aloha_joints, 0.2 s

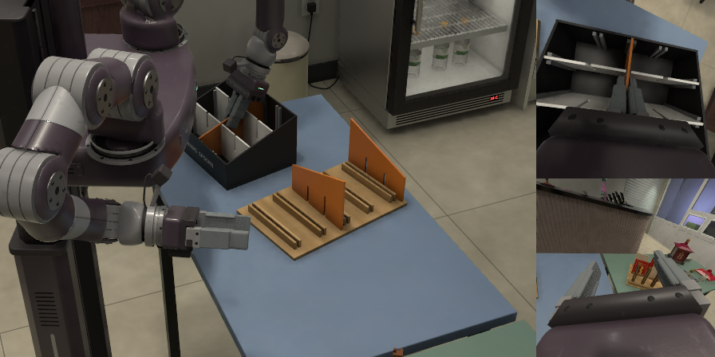R joints 104 66 31 133 -96 -77 105, 256 -298 296, 100 -1 -7, 2 -91 41, 94. L joints 49 61 24 95 -14 30 1, 188 376 89, -41 -29 -86, -58 81 0, 8. Torso joints 877. Base. Camera 336 -1413 1187, -3 82 -58, 100 3 0
[0.854, 1.073, 0.423, 1.651, -0.241, 0.521, 0.012, 0.08, 1.814, 1.149, 0.544, 2.328, -1.669, -1.342, 1.836, 1.00, 0.877, 0.000, 0.000, 0.000]

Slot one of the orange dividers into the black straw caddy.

[0.851, 1.084, 0.422, 1.641, -0.238, 0.520, 0.012, 0.00, 1.812, 1.149, 0.545, 2.328, -1.667, -1.344, 1.835, 1.00, 0.877, 0.000, 0.000, 0.000]
